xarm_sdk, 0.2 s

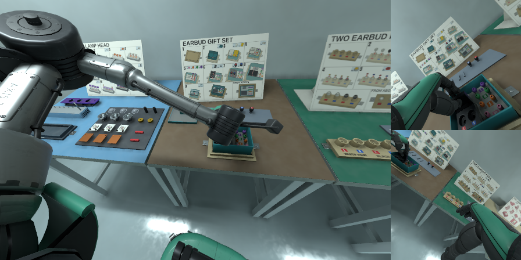R 302 -422 235, 0 0 -100, 98 21 0, 96, tips 15 -12 123, 21 106 124, 4 106 125, -13 107 122, -28 104 102. L 506 76 76, 24 6 -97, -95 -21 -25, 1, tips 15 -38 124, 24 -54 126, 7 -55 125, -10 -43 56, -22 -42 51. Base. Camera 172 32 421, 62 30 -72, 36 -93 -8
right.set_servo_cartesian([301.9, -421.8, 234.9, 180.0, 0.0, 102.3])
right.set_gripper_position(850)
right.move_thumb(15.1, -12.1, 123.0)
right.move_index(21.1, 105.7, 124.2)
right.move_middle(4.0, 106.4, 125.3)
right.move_ring(-12.5, 106.8, 121.6)
right.move_little(-28.1, 104.4, 102.2)
left.set_servo_cartesian([505.7, 75.7, 75.7, -165.6, 0.3, -77.3])
left.set_gripper_position(9)
left.move_thumb(15.1, -38.2, 124.2)
left.move_index(23.9, -53.9, 125.7)
left.move_middle(6.6, -54.5, 125.2)
left.move_ring(-10.3, -42.9, 55.7)
left.move_little(-21.9, -41.6, 50.5)
base.move(0.0, 0.0, 0.0)

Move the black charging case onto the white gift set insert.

right.set_servo_cartesian([302.0, -421.9, 234.9, 180.0, 0.0, 102.3])
right.move_thumb(14.9, -12.0, 123.1)
right.move_index(21.1, 105.6, 124.3)
right.move_middle(3.9, 106.3, 125.3)
right.move_ring(-12.6, 106.7, 121.6)
right.move_little(-28.2, 104.3, 102.2)
left.set_servo_cartesian([506.0, 75.9, 74.9, -165.6, 0.3, -77.3])
left.set_gripper_position(42)
left.move_thumb(15.1, -35.8, 124.2)
left.move_index(23.4, -56.4, 125.7)
left.move_middle(6.6, -56.5, 125.2)
left.move_ring(-10.6, -42.3, 56.0)
left.move_little(-21.5, -41.5, 50.6)
base.move(-0.2, 0.1, 0.0)
